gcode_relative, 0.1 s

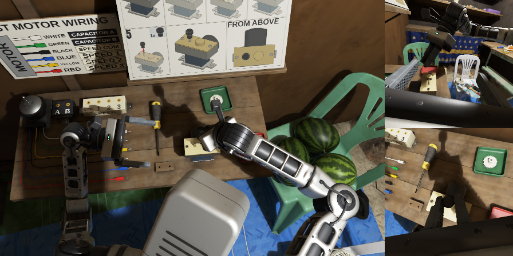R 485 0 936, 37 43 -82, 75 -67 -1, 20. L 387 144 1001, 13 -99 -7, -99 -12 -9, 110. Base. Camera 77 -43 1860, 40 8 -91, 20 -98 0

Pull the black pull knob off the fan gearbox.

T1 G91 G1 X14.5 Y-10.0 Z-12.0 A0.0 B0.0 C0.0 S0.0
